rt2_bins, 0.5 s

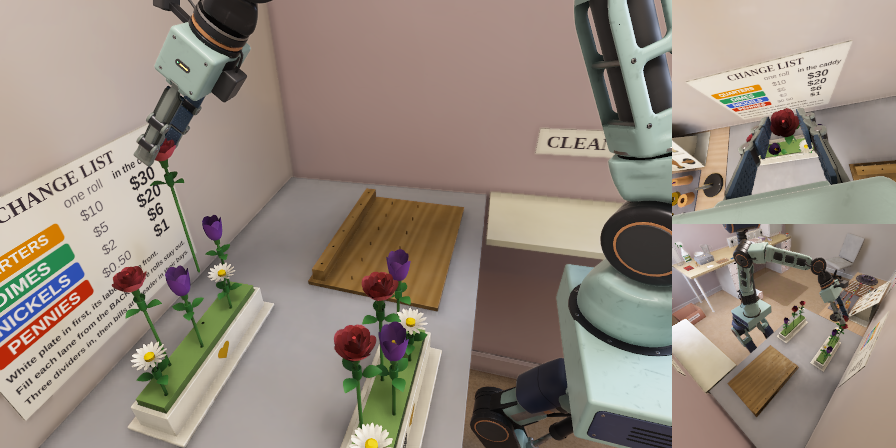R 686 99 419, 68 5 -73, 7 -100 -1, 45. Base. Camera 252 527 615, 32 -78 -54, -94 -33 -8

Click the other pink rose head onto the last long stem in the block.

0 139 143 60 128 129 126 187 128 128 128
